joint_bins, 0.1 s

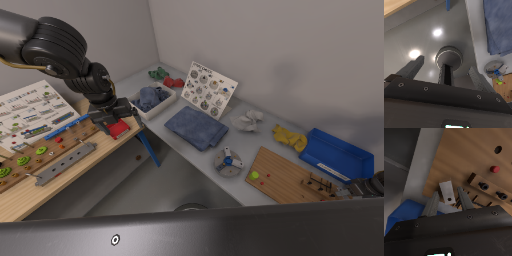R joints 54 84 -119 62 -27 21 83, 203 -779 46, 0 0 -100, 1 100 0, 45. L joints 129 32 -127 128 -60 18 -167, 431 238 369, 0 0 -100, 22 -97 0, 110. Torso joints 924. Base. Camera 124 -5 761, 60 -3 -80, -6 -100 0

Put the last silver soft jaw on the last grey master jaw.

127 127 128 127 129 129 129 104 128 128 128 128 128 128 128 255 128 128 128 128
